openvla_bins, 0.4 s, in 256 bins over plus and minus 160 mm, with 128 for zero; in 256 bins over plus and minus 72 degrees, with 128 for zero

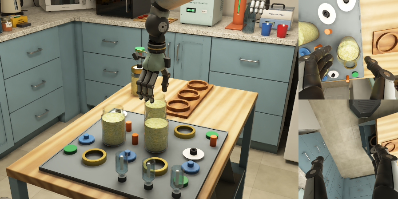R 541 -436 1708, -1 92 40, -60 32 -74, 126, tips 0 -75 145, 23 74 147, 0 74 147, -23 74 147. L 23 -26 1232, -1 92 40, 62 -31 72, 85, tips 0 52 145, 23 -50 147, 0 -50 147, -23 -50 147. Base. Camera 615, 1 -92 -40

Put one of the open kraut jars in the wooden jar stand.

128 128 128 128 128 128 255 128 128 128 128 128 128 128 128 128 128 128 128 128 140 133 128 128 128 148 128 124 128 128 133 128 128 133 128 128 133 128 128 128 128
